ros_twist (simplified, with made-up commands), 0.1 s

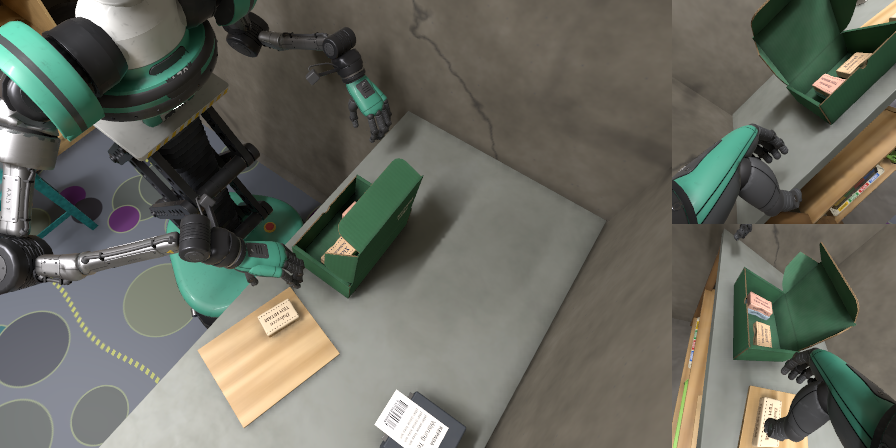R 457 -154 916, 14 -10 -99, 61 79 1, 66, tips 15 6 124, 21 87 125, 4 87 126, -12 87 121, -28 89 109. L 370 296 890, 7 -1 -100, -98 19 -7, 52, tips 15 -13 124, 21 -80 125, 4 -80 125, -12 -81 121, -27 -82 109. Base. Camera 754 -345 1755, -28 38 -88, 80 61 1

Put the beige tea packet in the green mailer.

right_twist: {linear: {x: 0.045, y: -0.044, z: -0.006}, angular: {x: 0.16, y: 0.18, z: -1.43}}
right_gripper: {position: 0.066}
right_thumb: {thumb_x: 0.000, thumb_y: 0.000, thumb_z: 0.000}
right_index: {index_x: 0.000, index_y: 0.000, index_z: 0.000}
right_middle: {middle_x: 0.000, middle_y: 0.000, middle_z: 0.000}
right_ring: {ring_x: 0.000, ring_y: 0.000, ring_z: 0.000}
right_little: {little_x: 0.000, little_y: 0.000, little_z: 0.000}
left_twist: {linear: {x: 0.000, y: 0.000, z: 0.000}, angular: {x: 0.00, y: 0.00, z: 0.00}}
left_gripper: {position: 0.052}
left_thumb: {thumb_x: 0.000, thumb_y: 0.000, thumb_z: 0.000}
left_index: {index_x: 0.000, index_y: 0.000, index_z: 0.000}
left_middle: {middle_x: 0.000, middle_y: 0.000, middle_z: 0.000}
left_ring: {ring_x: 0.000, ring_y: 0.000, ring_z: 0.000}
left_little: {little_x: 0.000, little_y: 0.000, little_z: 0.000}
cmd_vel: {linear: {x: 0.000, y: 0.000}, angular: {z: 0.00}}
